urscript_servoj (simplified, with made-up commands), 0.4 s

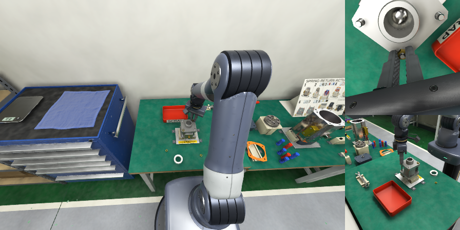R joints 1 36 93 0 51 -148, 492 -4 140, 0 0 -100, 54 84 0, 12. Torso joints 532. Base. Head -3 50. Camera 19 149 753, 64 -3 -77, -5 -100 0
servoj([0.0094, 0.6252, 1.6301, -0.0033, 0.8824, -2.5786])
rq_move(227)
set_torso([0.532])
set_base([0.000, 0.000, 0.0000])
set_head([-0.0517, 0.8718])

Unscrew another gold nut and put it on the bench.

servoj([0.0094, 0.6226, 1.6293, -0.0014, 0.8858, -2.9223])
rq_move(192)
set_base([0.000, 0.000, 0.0001])
set_head([-0.0500, 0.8704])
